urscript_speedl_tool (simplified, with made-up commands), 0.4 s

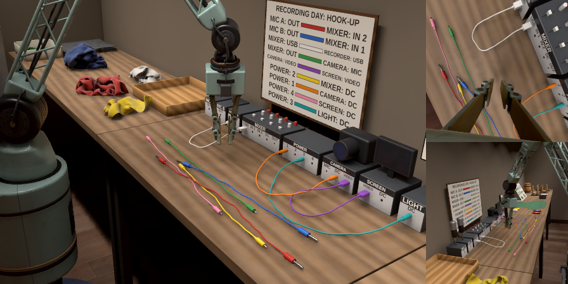R 44 591 1412, 1 99 11, 100 -1 2, 23. Base. Camera 686, 0 40 92, 100 -1 0

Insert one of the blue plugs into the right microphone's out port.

speedl(in_tool([0.001, -0.135, 0.005, 0.08, 0.00, -0.73]), a=5)
rq_move(222)
set_base([0.000, 0.000, 0.000])
